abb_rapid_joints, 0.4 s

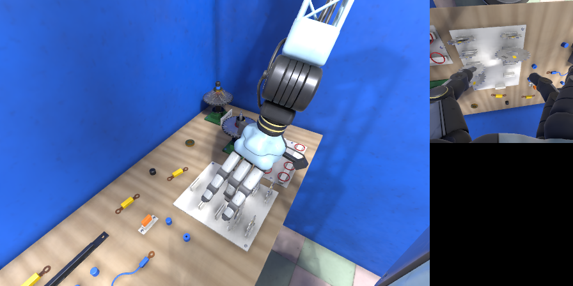R joints 35 69 29 136 -148 28 18, 455 28 148, 12 18 -98, -32 94 13, 116, tips 0 -71 176, 30 125 157, 0 69 178, -30 125 157. Torso joints 856. Camera 184 282 597, 64 -39 -66, -53 -85 -1
MoveAbsJ [35.1,69.1,28.9,135.8,-147.5,28.0,17.8], vmax, fine, tool0;
g_MoveTo 116.3;
Set_thumb [0.0,-70.9,176.2];
Set_index [30.3,124.8,156.8];
Set_middle [0.0,68.7,178.3];
Set_ring [-30.3,124.5,157.1];
Set_torso [856.4];

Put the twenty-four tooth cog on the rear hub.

MoveAbsJ [37.9,77.3,31.5,137.2,-149.7,36.3,10.8], vmax, fine, tool0;
g_MoveTo 116.9;
Set_thumb [0.0,-71.3,176.1];
Set_index [30.3,124.8,156.7];
Set_middle [0.0,69.3,178.2];
Set_ring [-30.3,123.9,157.8];
Set_torso [857.8];
